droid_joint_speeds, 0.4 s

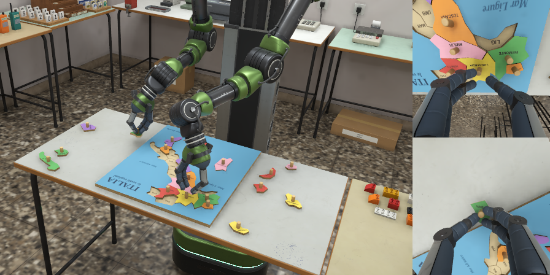R joints 4 -27 115 -33 -53 -145, 339 -315 63, -2 -20 -98, -86 50 -8, 3, tips 0 -11 146, 12 11 148, -12 7 146. L joints -29 29 54 -35 -86 -72, 601 -6 61, 8 -12 -99, 30 95 -9, 15, tips 0 17 145, 12 -16 147, -12 -15 146. Torso joints 698. Base. Camera 1589 337 828, -83 -25 -49, -33 94 6

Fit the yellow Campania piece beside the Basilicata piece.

[-0.54, 0.36, -0.14, -0.26, -0.81, 0.73, 1.00, 0.000, 0.000, 0.000, 0.000, 0.000, 0.000, 0.000, 0.000, 0.000, 0.23, -0.45, 0.73, -0.03, -0.08, -0.47, 0.88, 0.000, 0.000, 0.000, 0.000, 0.000, 0.000, 0.000, 0.000, 0.000, 0.000, 0.000, 0.000, 0.000]
